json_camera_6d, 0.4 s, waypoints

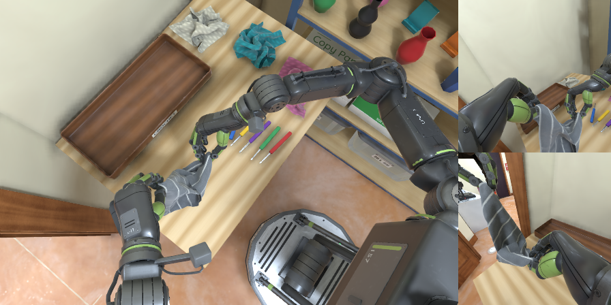R -55 10 761, -21 79 58, -97 -25 -1, 5, tips 15 38 123, 21 58 125, 4 59 125, -12 58 121, -27 59 109. L -134 63 596, 12 -26 96, 49 85 17, 0, tips 15 -43 123, 20 -55 125, 5 -49 124, -13 -47 122, -28 -50 109. Base. Camera 933, 1 -25 -97
{"right": {"position": [-0.055, 0.010, 0.761], "rotation": [-0.140, 0.564, -0.813, -0.967, -0.255, -0.010], "gripper": 0.005, "thumb": [0.015, 0.038, 0.123], "index": [0.021, 0.058, 0.125], "middle": [0.004, 0.059, 0.125], "ring": [-0.012, 0.058, 0.121], "little": [-0.027, 0.059, 0.109]}, "left": {"position": [-0.134, 0.063, 0.596], "rotation": [0.862, -0.452, -0.231, 0.492, 0.854, 0.166], "gripper": 0.000, "thumb": [0.015, -0.043, 0.123], "index": [0.020, -0.055, 0.125], "middle": [0.005, -0.049, 0.124], "ring": [-0.013, -0.047, 0.122], "little": [-0.028, -0.050, 0.109]}, "base": [0.000, 0.000, 0.000]}

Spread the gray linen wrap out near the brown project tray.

{"right": {"position": [-0.055, 0.010, 0.761], "rotation": [-0.139, 0.566, -0.813, -0.967, -0.254, -0.011], "gripper": 0.018, "thumb": [0.015, 0.030, 0.125], "index": [0.021, 0.063, 0.126], "middle": [0.004, 0.063, 0.125], "ring": [-0.013, 0.064, 0.121], "little": [-0.027, 0.066, 0.109]}, "left": {"position": [-0.134, 0.062, 0.596], "rotation": [0.864, -0.446, -0.233, 0.487, 0.858, 0.164], "gripper": 0.000, "thumb": [0.016, -0.054, 0.120], "index": [0.020, -0.048, 0.123], "middle": [0.004, -0.047, 0.123], "ring": [-0.013, -0.048, 0.122], "little": [-0.028, -0.050, 0.109]}, "base": [0.000, 0.000, 0.000]}
